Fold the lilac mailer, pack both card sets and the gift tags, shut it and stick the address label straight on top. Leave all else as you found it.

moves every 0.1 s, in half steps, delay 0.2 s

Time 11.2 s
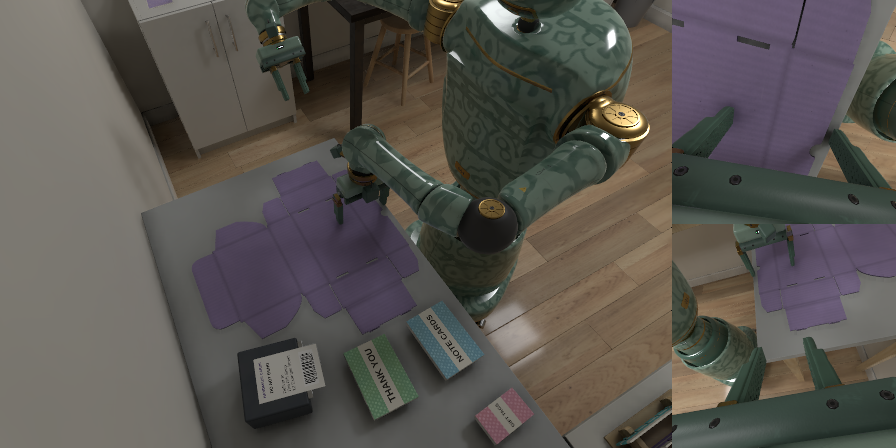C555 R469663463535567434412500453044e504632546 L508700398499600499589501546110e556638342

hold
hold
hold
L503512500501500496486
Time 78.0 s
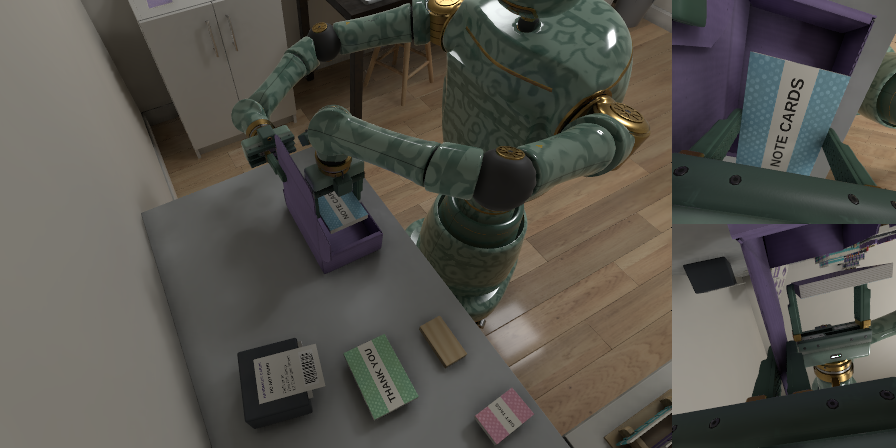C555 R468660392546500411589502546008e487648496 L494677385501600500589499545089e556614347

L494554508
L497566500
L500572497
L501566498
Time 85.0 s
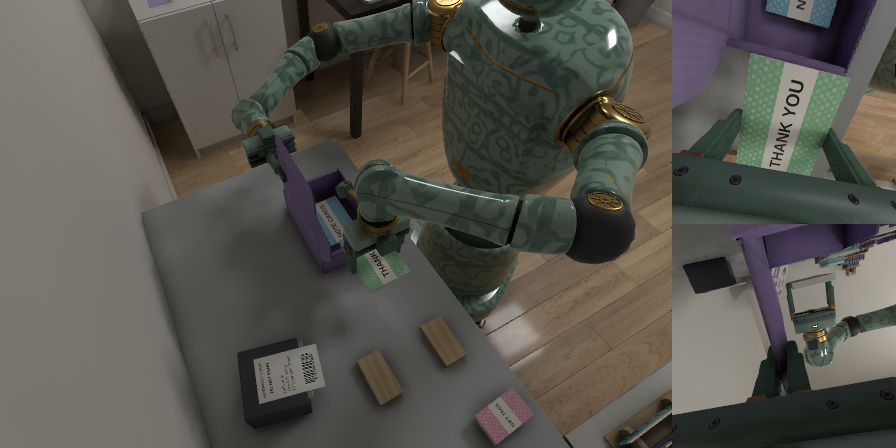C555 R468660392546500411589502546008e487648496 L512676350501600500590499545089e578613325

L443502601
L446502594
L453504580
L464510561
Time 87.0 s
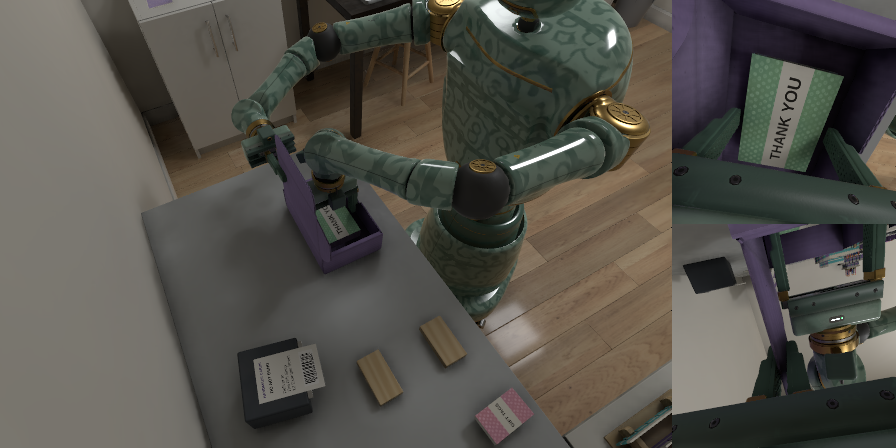C555 R468660392546500411589502546008e487648497 L491693390500600500590500544097e551624351

L517450480
L524468463
L533478446
L544484427
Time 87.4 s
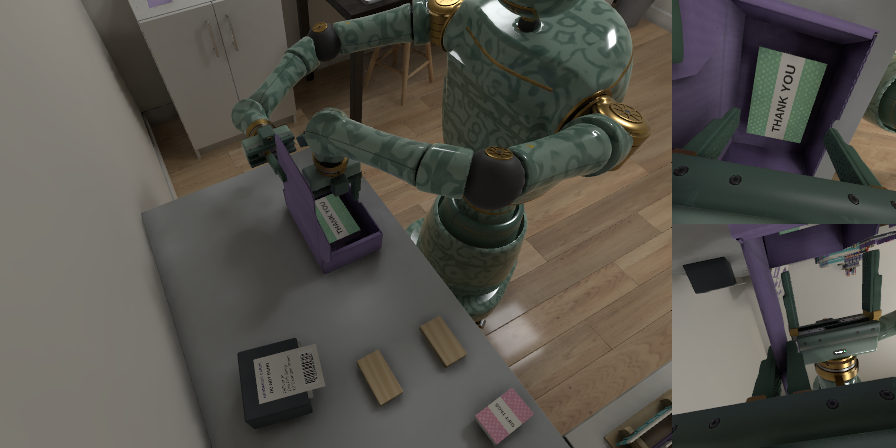C555 R468660392546500411589502546008e487648496 L493680388500600500590500544097e554616349

L553486413
L558486405
L560488404500500500500
L563488404
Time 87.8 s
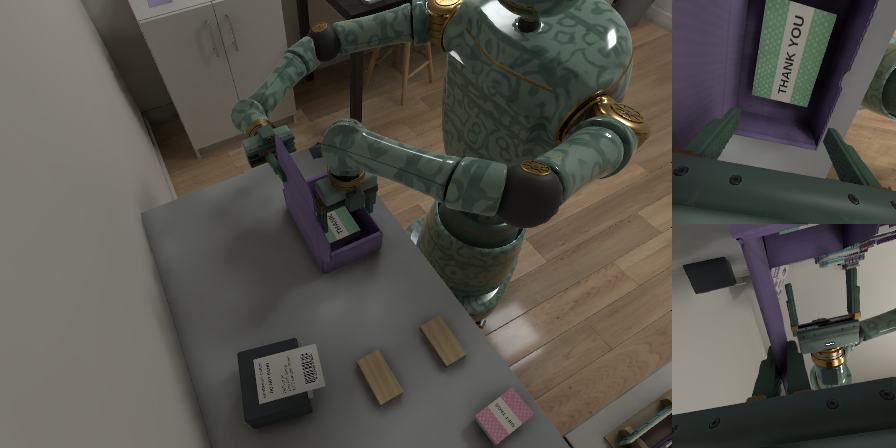C555 R468660392546500411589502546008e487648496 L499677376500600500590500544097e564613337

L566492407
L571494411
L578500414
L581500417
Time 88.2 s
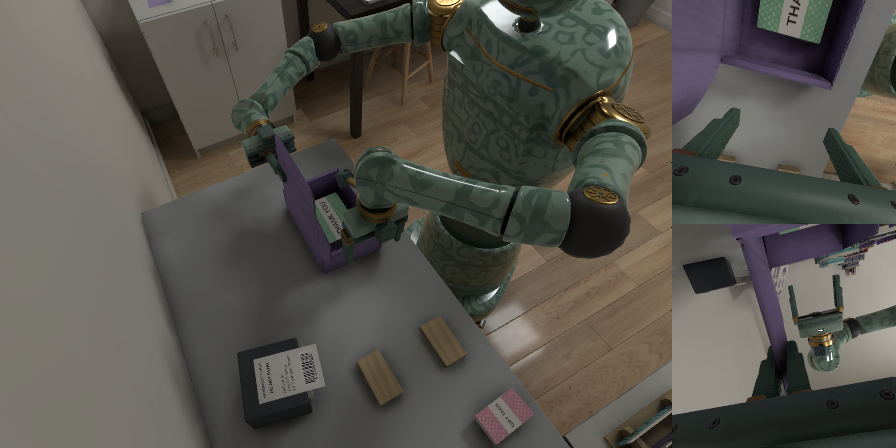C555 R468660392546500411589502546008e487648496 L513674353500600500590500544097e580612324

L582502420501500498500
L582502420
L582504420
L577504416
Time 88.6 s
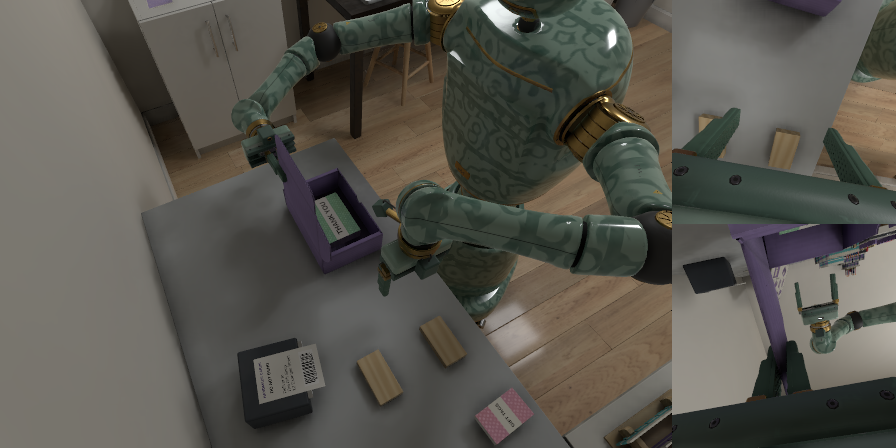C555 R468660392546500411589502546008e487648496 L527674338500600500590500544097e600613315

L575506412500498500504
L568510408498496499500
L560512404498494499508
L556516400498492499500
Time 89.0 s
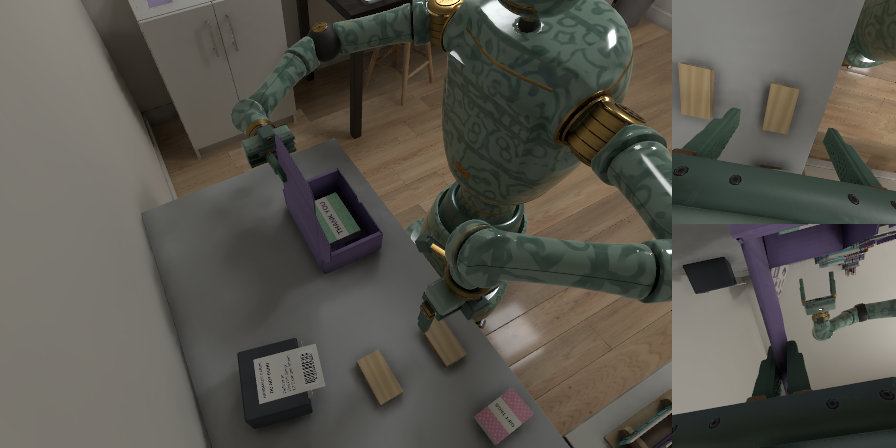C555 R468660392546500411589502546008e487648496 L545675318500600501589500545097e618617311

L553516398498492499505
L552516399498492499500e526510504
L546514405497492500500
L537510426497494500500
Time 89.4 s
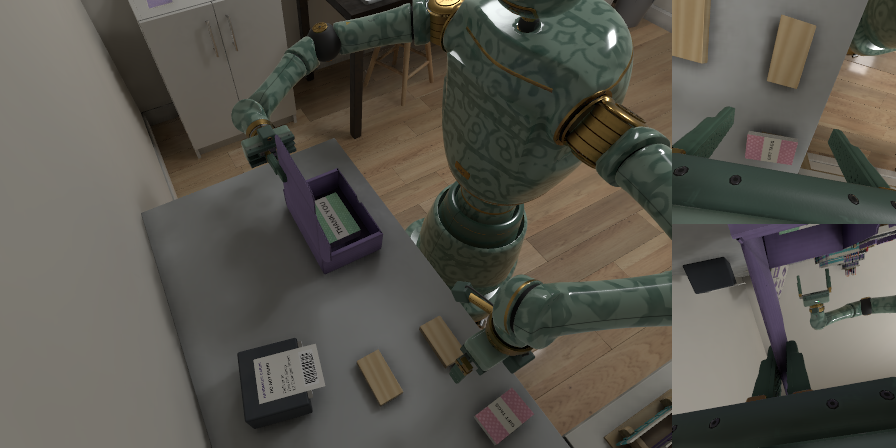C555 R468660392546500411589502546008e487648497 L557678298500600501587499549108e629622311

L526506448498496499500
L515504473
hold
hold
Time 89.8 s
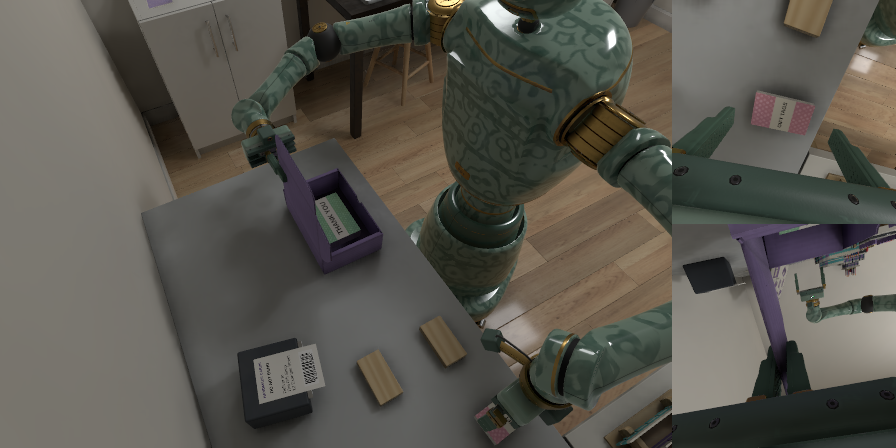C555 R468660392546500411589502546008e487648497 L564681282500600501585500553108e632623311

hold
L500514500
L501534498499502502500
L504552498
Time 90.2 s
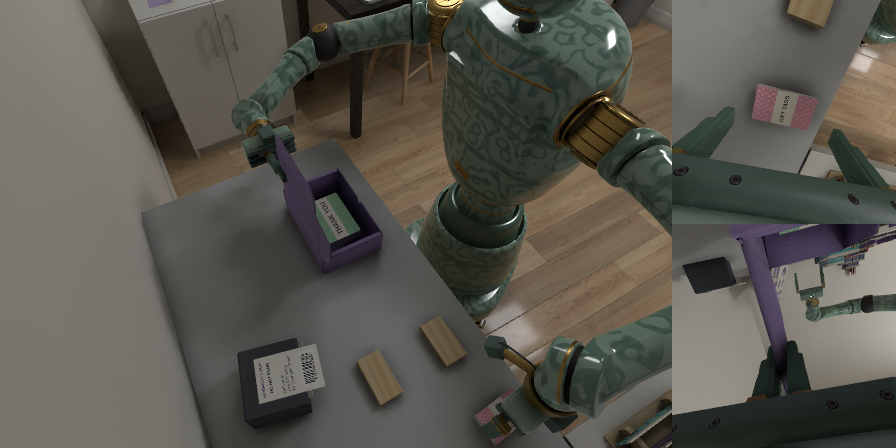C555 R468660392546500411589501546008e487648497 L565681281501600500585499553108e632624311

L504560498500502500500
L503554500
L500540500500500500475
L502522501
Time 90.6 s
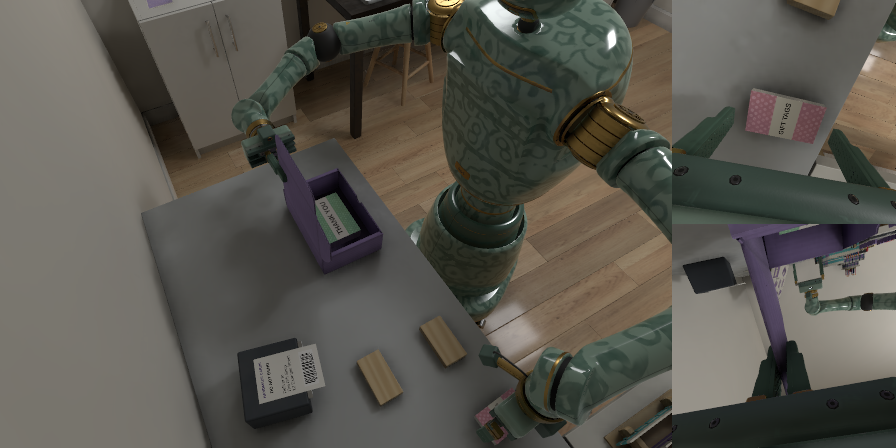C555 R468660392546500411589502546008e487648497 L565692281501600500586499552108e631626311

L502508501
hold
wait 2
L502480501
L502460501
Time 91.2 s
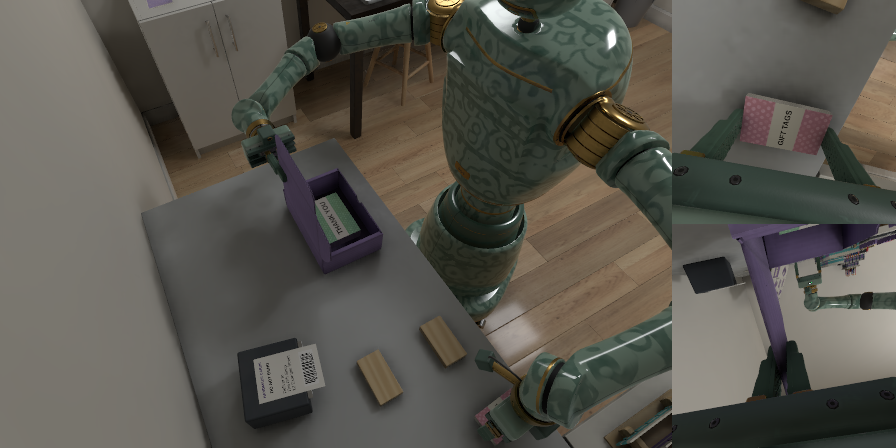C555 R468660392546500411589502546008e487648497 L565696281500600500586499552088e631628311

L498442506
L494438513
L489450525
L482462540
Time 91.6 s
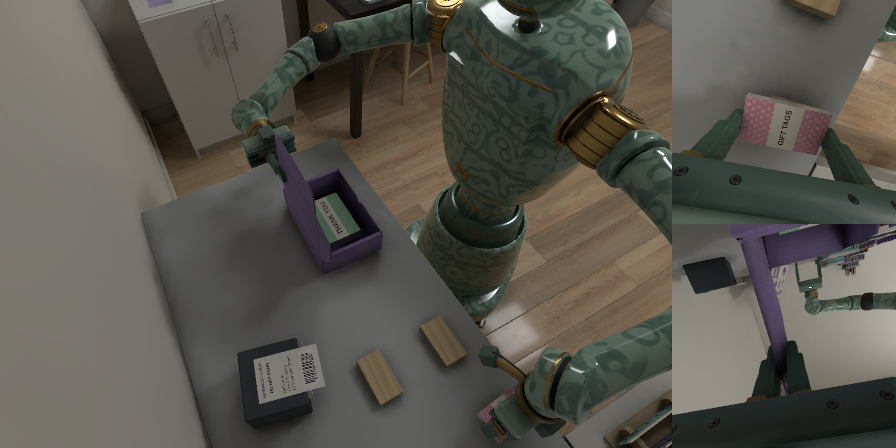C555 R468660392546500411589502546008e487648497 L565690281500600500585500552088e632626311

L472474560
L461480580
L454480595
L450480602
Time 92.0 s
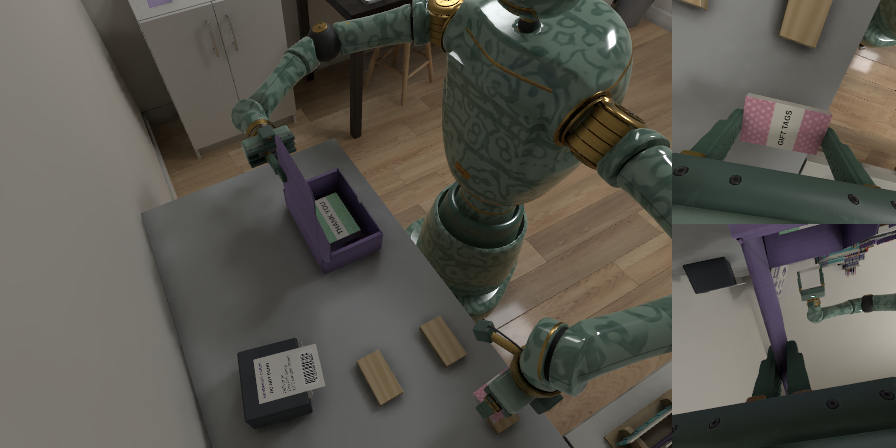C555 R468660392546500411589502546008e487648497 L562682287500600500585500552088e631624311

L446482604502502501500
L440484601
L431486594500504500500
L422490589501504498500
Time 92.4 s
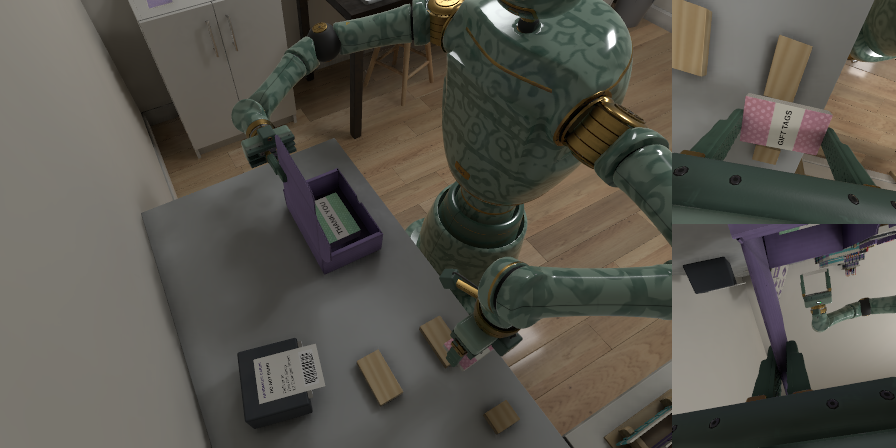C555 R468660392546500411589502546008e487648497 L551678309500600499586500552088e624621311

L416492583502506501500
L413494581502506501500
L413496581502506501500
L413496584502506501500
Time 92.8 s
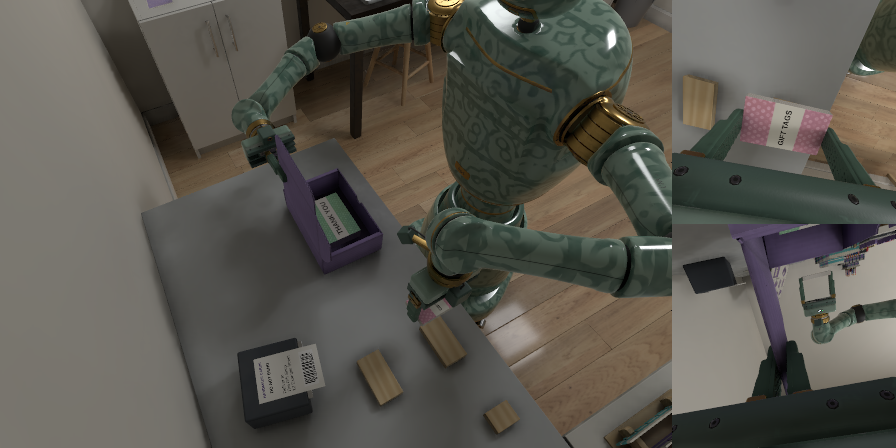C555 R468660392546500411589502546008e487648497 L538676326501600500587499550088e607617313

L419496586500506503500e407488542
L423498590
L430500595499502502500
L436502600
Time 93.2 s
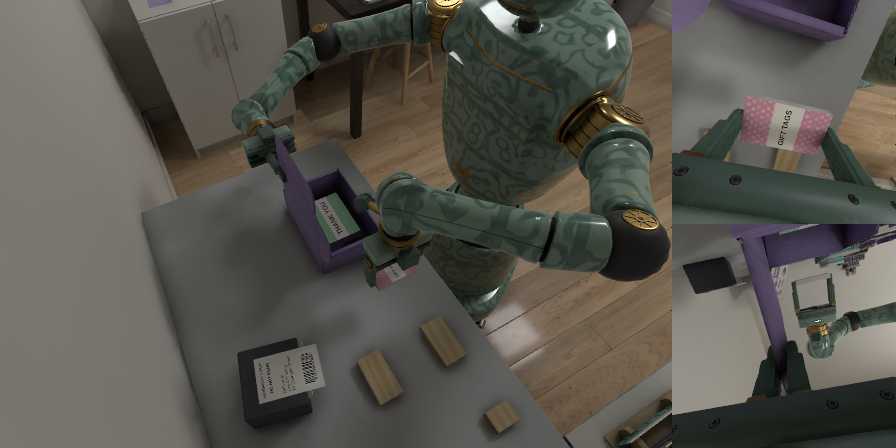C555 R468660392546500411589501546008e487648497 L520675343501600500589499546088e587615320

L439502603
L440500601
L443500598
L446502594
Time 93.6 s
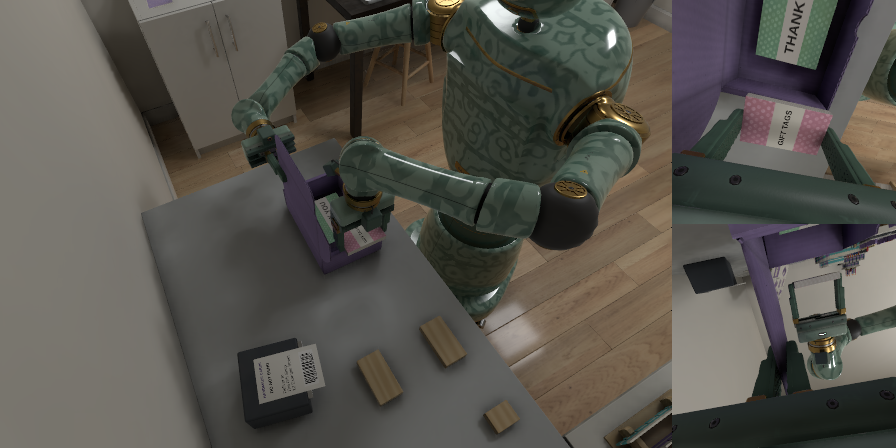C555 R468660392546500411589501546008e487648497 L506676363501600499590499544088e569614332

L456506576
L468512557
L479526534
L486540520
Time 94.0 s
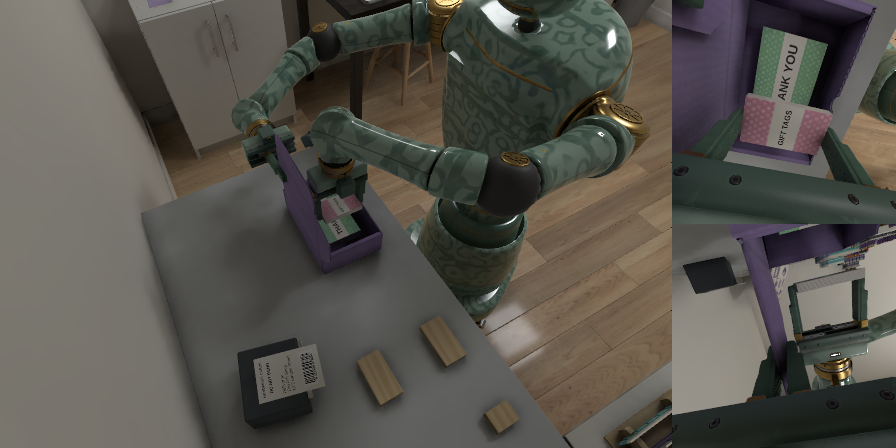C555 R468660392546500411589502546008e487648497 L495676383501600500590499544088e556615346

L492556506
L496564502
L500558500
L501540498500500500510
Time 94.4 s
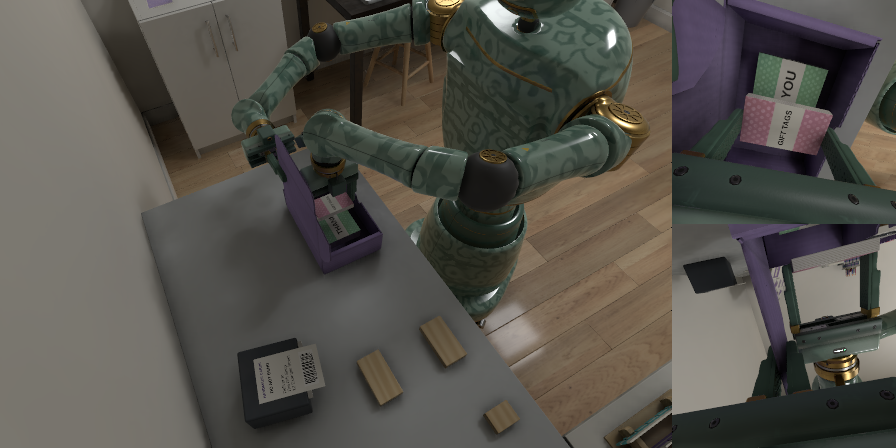C555 R468660392546500411589502546008e487648497 L491683390500600500590500544088e552620350

L501518498500500500508
hold
hold
L502494501
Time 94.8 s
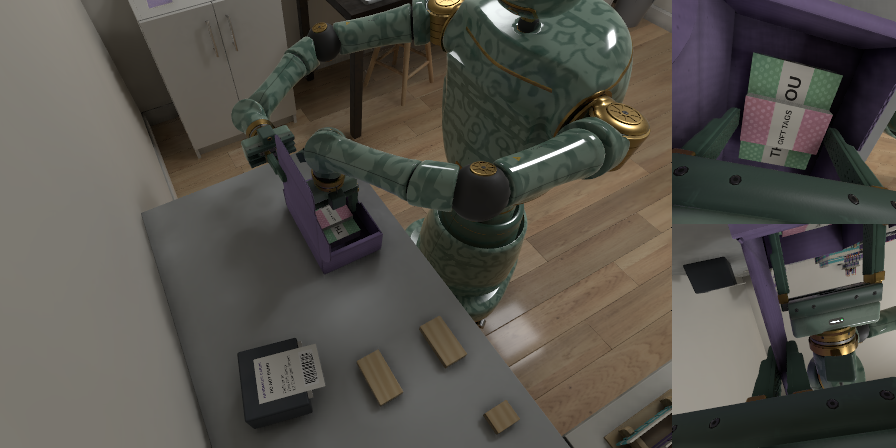C555 R468660392546500411589502546008e487648497 L491694390501600500590499544095e551626350

L502478501
L504458501500500500497
L508442497503500503500
L511438491506500505490
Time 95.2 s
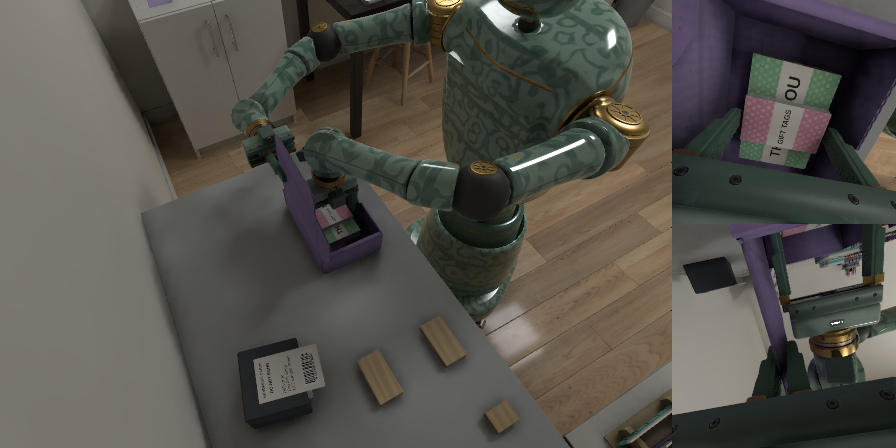C555 R468660392546500411589502546008e487648497 L491692390500600500590500544096e551625350

L518444476511498509500
L525456461517496511481
L534464442524492518500
L542466426530490523480
